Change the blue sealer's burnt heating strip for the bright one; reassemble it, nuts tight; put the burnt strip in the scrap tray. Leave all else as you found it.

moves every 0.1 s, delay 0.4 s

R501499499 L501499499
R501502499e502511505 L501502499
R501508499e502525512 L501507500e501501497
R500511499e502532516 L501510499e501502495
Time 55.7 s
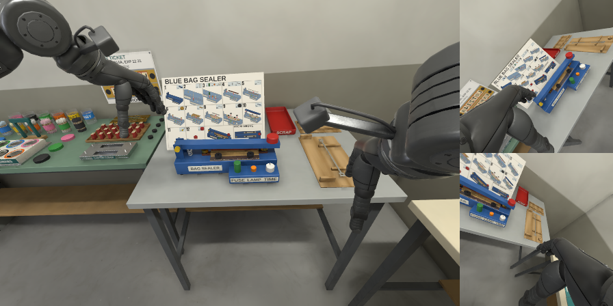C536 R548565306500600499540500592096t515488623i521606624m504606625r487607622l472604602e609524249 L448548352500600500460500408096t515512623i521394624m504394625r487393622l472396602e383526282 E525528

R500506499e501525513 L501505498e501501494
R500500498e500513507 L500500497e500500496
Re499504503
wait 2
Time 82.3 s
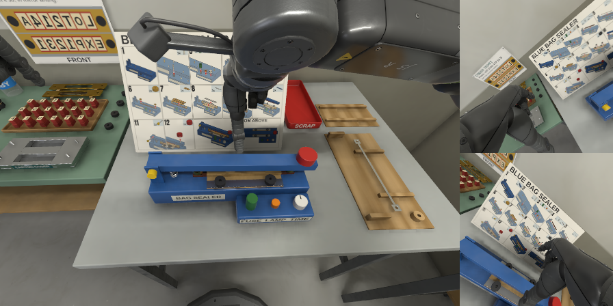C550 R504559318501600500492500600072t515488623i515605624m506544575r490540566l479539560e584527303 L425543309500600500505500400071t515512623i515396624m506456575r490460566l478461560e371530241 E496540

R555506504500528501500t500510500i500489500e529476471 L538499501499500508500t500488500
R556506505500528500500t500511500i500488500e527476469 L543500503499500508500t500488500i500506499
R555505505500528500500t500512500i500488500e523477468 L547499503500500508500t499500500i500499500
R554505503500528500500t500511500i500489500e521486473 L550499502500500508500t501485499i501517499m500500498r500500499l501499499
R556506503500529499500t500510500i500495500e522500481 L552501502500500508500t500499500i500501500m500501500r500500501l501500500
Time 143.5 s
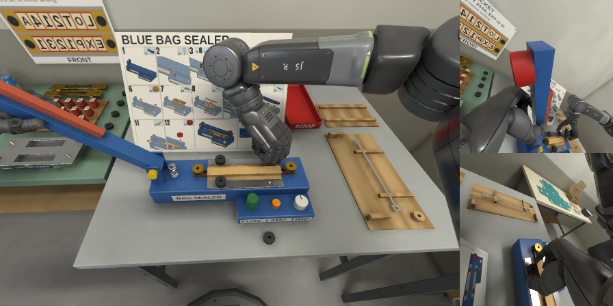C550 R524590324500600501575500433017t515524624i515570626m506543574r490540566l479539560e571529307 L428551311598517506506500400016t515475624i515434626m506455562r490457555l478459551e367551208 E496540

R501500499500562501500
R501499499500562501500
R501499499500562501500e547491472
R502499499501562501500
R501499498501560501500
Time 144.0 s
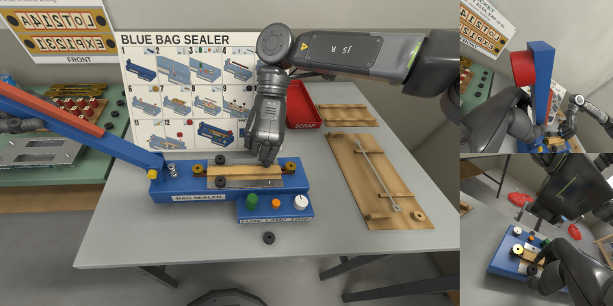C550 R524590324501600500462501407017t515524624i515570626m506543574r490540566l479539560e589530302 L428551311598517506506500400016t515475624i515434626m506455562r490457555l478459551e366551208 E496540

R501499498501556501500
R500498498500549501500
R500498498500530502500e503476483
R500498498500512501500
R501499499
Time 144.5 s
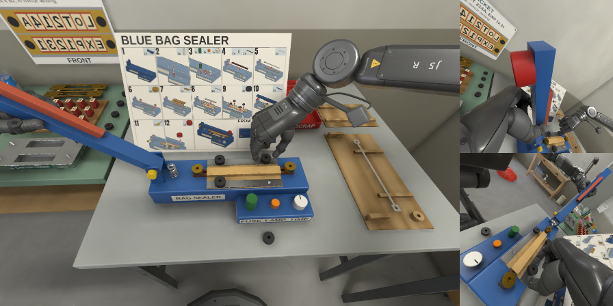C550 R524591324501600500400501491017t515524624i515570626m506543574r490540566l479539560e609523287 L428551311598517506506500400016t515475624i515434626m506455562r490457555l478459551e366551208 E496540

hold
hold
hold
R501500499t500505500i500493500
R501500499501501500500
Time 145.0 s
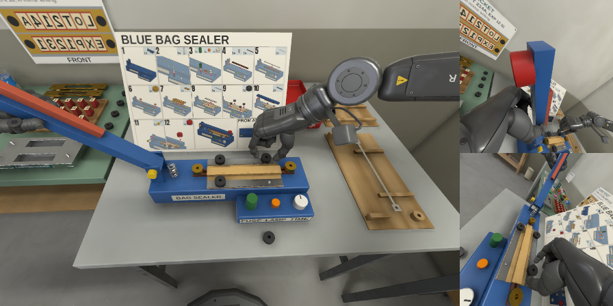C550 R524590324500600500402500518017t515524624i515570626m506543574r490540566l479539560e610516282 L428551311598517506506500400016t515475624i515434626m506455562r490457555l478459551e366551208 E496540

R501500499t500505500i500493500
R501499499500496500500t500505500i500497500
R501499499500479500500t500502500
R502500500500460500500t500504499i501493498l500500499
R502500500500448500500t500508497i502488496m500500498r500500498l500500498
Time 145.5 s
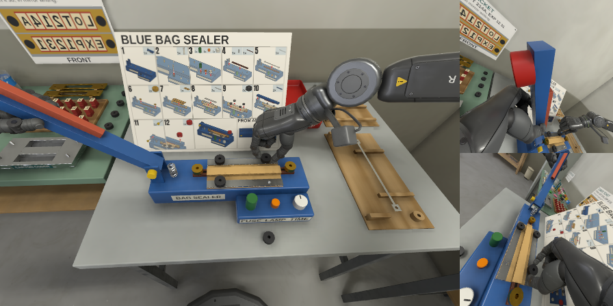C550 R524590324500600501402500519011t515528625i515565626m506543574r490540566l479539560e610516282 L428551311598517506506500400016t515475624i515434626m506455562r490457555l478459551e366551208 E496540

R501500500500442500500t500511496i502485495m500500497r500500497l501500497
R501500499500438500500t500510497m500500497
R501500499500437499500i502486496m500500497r500500497l501500497e452509532
R501499499501438499500m500500497r500500497
R501499500501437499500m500500497l500500497
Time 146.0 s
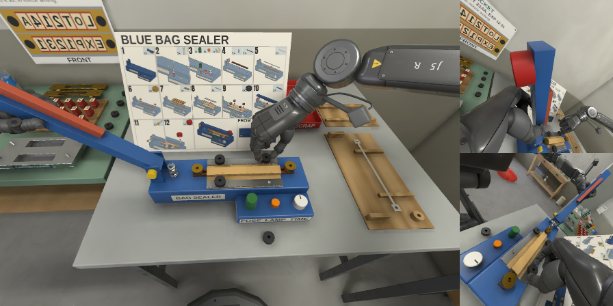C550 R524590324500600500413500452008t516530624i515563626m506543572r490540564l479539558e604528293 L428551311598517506506500400016t515475624i515434626m506455562r490457555l478459551e366551208 E496540

R501500500500437499500i502487496m500500497r499500497e454500516
R500500499500438499500e455486509
R500500499501438499500m500500497r500501497l500501498e457470501
R500500499501437499500e462465495
R501499499501437499500t498511497m500500497r500501498
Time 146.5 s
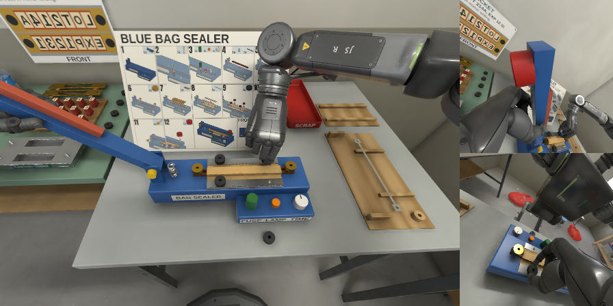C550 R524590323499600500507500400009t516530624i515563626m506544568r491540560l479539554e581531305 L428551311598517506506500400016t515475624i515434626m506455562r490457555l478459551e366551208 E496540

R500499499501437499500e488480493
R500500499501438499500m500501498r499501499l500501499e495477490
R500499499501437500500e504477488
R500499499501437500500
R500500499501436500500r500502499l500501499e525489489
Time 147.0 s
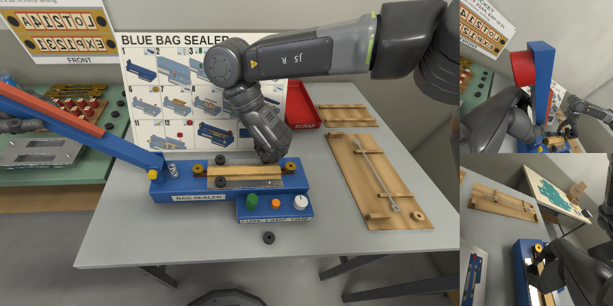C550 R524590324499600500592500462009t517529624i515563626m507544564r490541557l479540552e567519304 L428551311598517506506500400016t515475624i515434626m506455562r490457555l478459551e366551208 E496540

R500500498501436500500e537495489
R500499498501437500500
R500500498501437501500
R501500497501436501500
R501499497501439501500
